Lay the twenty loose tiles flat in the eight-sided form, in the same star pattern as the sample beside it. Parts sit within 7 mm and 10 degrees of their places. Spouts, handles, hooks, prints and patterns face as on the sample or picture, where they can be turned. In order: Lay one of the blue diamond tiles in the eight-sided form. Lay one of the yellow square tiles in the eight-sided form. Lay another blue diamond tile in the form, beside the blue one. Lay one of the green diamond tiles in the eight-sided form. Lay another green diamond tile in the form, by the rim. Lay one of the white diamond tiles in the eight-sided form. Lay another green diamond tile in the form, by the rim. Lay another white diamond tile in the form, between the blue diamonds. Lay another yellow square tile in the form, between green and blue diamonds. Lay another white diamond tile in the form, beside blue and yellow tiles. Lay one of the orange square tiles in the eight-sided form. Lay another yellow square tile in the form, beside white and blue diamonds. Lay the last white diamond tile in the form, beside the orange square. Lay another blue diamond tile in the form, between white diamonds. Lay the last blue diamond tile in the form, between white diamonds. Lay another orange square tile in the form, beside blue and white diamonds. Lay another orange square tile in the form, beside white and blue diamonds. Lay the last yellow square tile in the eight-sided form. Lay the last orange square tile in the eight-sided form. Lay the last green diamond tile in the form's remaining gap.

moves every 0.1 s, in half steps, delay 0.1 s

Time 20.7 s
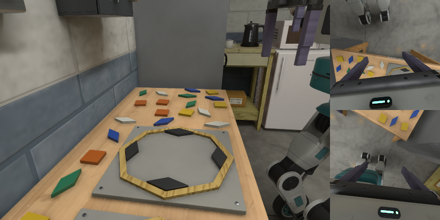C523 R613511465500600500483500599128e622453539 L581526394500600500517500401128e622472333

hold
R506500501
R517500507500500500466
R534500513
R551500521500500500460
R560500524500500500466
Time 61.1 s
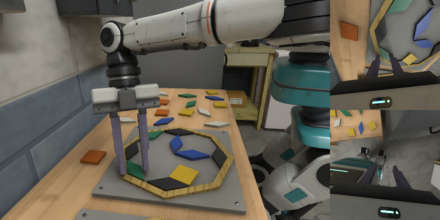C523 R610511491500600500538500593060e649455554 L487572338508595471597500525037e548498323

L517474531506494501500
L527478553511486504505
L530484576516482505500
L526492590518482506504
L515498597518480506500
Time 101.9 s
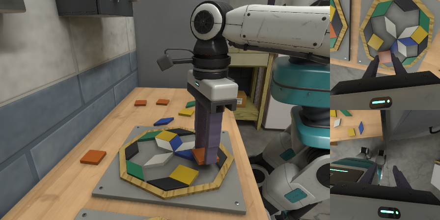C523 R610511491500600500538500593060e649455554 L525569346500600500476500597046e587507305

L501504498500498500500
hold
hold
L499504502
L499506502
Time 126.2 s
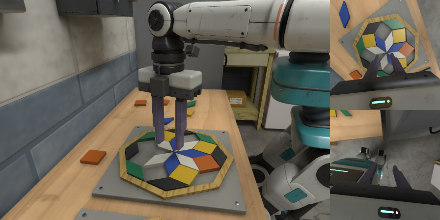C523 R610511491500600500538500593060e649455554 L505567358500600500586500448042e565502312

L491500602
L489498601
L491502602501500498500
L489504601
L490510596
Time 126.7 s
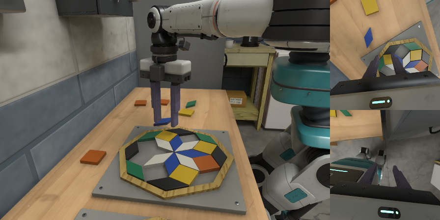C523 R610511491500600500538500593060e649455554 L503567385500600500586500448045e547498325

L492522584e455492557
L495530564e466500545
L497528537e480504530
Re502496501 L497524517e491506511
L500514504
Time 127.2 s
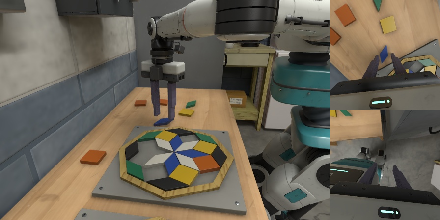C523 R610511491500600500538500593060e649455554 L501572405501600499586499448045e535498339

hold
L500502500
hold
hold
L500506500
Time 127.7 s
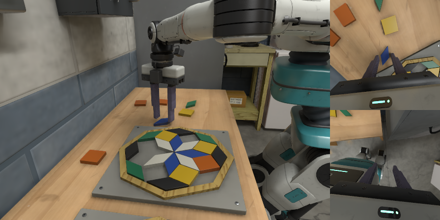C523 R610511491500600500538500593060e649454554 L500574406500600500586500448045e535498339

L500510500500500500494
L501510498
L501506498
hold
hold
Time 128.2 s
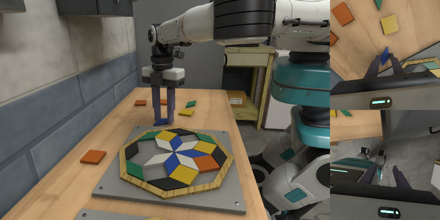C523 R610511491500600500538500593060e649454554 L501576406500600500586500448039e535499339

L500500500500500500491
hold
hold
hold
L498488499
L499474495500502500500
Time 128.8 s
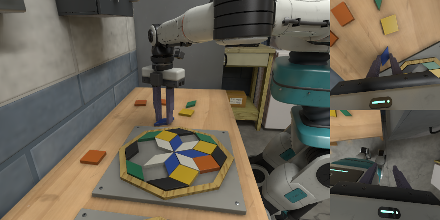C523 R610511491500600500538500593060e649454554 L501576405500600500586500448032e535499339

L498462476500512500500
L498460452500526500500
L494468427500534500500
L493480410500538500500
L492490403500538500500
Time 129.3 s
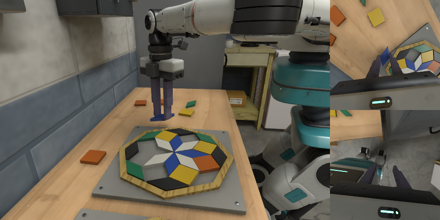C523 R610511491500600500538500593060e649454554 L500567393500600500574500432032e540497332

L492496400500538500500
L492500400498540499500
L492502403498540499500
L494508415498538499500
L495512430500538500500
